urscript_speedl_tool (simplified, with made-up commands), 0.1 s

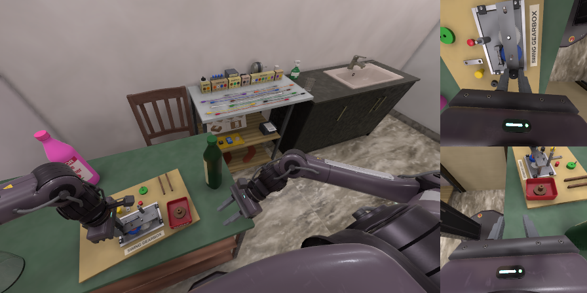R 14 574 216, -70 64 -30, -39 0 92, 40. L -333 593 177, 0 100 0, 28 0 -96, 19. Base. Camera 665, 0 73 68, 100 0 0

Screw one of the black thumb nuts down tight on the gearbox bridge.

right: speedl(in_tool([0.000, 0.000, 0.000, 0.00, 0.00, 0.00]), a=5)
right: rq_move(162)
left: speedl(in_tool([-0.005, 0.001, 0.000, 0.03, -0.01, 2.26]), a=5)
left: rq_move(233)
set_base([0.000, 0.000, 0.00])
